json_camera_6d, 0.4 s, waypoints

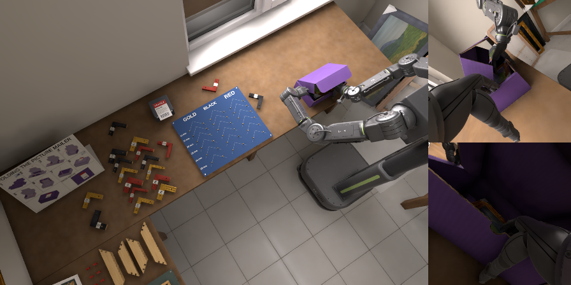R 706 -322 1857, -11 13 98, -48 -88 6, 81, tips 13 -10 104, 18 89 104, 3 90 105, -11 90 102, -24 88 86. L 507 -261 1781, 15 20 97, -82 57 1, 81, tips 13 11 103, 17 -88 105, 4 -89 105, -10 -90 102, -23 -87 86. Base. Camera 2444, -1 -32 -95
{"right": {"position": [0.706, -0.322, 1.857], "rotation": [-0.872, 0.462, -0.162, -0.476, -0.877, 0.060], "gripper": 0.081, "thumb": [0.013, -0.010, 0.104], "index": [0.018, 0.089, 0.104], "middle": [0.003, 0.090, 0.105], "ring": [-0.011, 0.090, 0.102], "little": [-0.024, 0.088, 0.086]}, "left": {"position": [0.507, -0.261, 1.781], "rotation": [0.554, 0.794, -0.252, -0.819, 0.574, 0.006], "gripper": 0.081, "thumb": [0.013, 0.011, 0.103], "index": [0.017, -0.088, 0.105], "middle": [0.004, -0.089, 0.105], "ring": [-0.010, -0.090, 0.102], "little": [-0.023, -0.087, 0.086]}, "base": [0.000, 0.000, 0.000]}

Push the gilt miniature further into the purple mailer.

{"right": {"position": [0.709, -0.318, 1.849], "rotation": [-0.872, 0.467, -0.150, -0.482, -0.871, 0.095], "gripper": 0.081, "thumb": [0.013, -0.010, 0.103], "index": [0.018, 0.089, 0.104], "middle": [0.003, 0.090, 0.105], "ring": [-0.011, 0.090, 0.102], "little": [-0.024, 0.088, 0.086]}, "left": {"position": [0.507, -0.258, 1.785], "rotation": [0.551, 0.793, -0.258, -0.823, 0.568, -0.011], "gripper": 0.081, "thumb": [0.013, 0.010, 0.103], "index": [0.017, -0.089, 0.104], "middle": [0.006, -0.082, 0.106], "ring": [-0.010, -0.090, 0.102], "little": [-0.024, -0.089, 0.086]}, "base": [0.000, 0.000, 0.000]}
